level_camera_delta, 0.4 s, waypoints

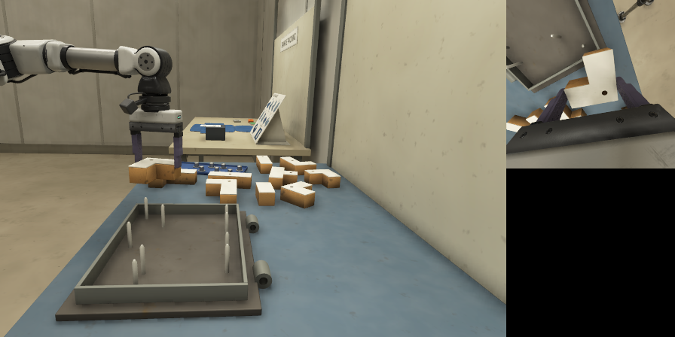R -220 185 760, 1 100 0, -98 1 18, 88. Base. Camera 316, 1 25 97, 100 -3 0

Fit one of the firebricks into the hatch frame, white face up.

R513506426499470501490 B500500500
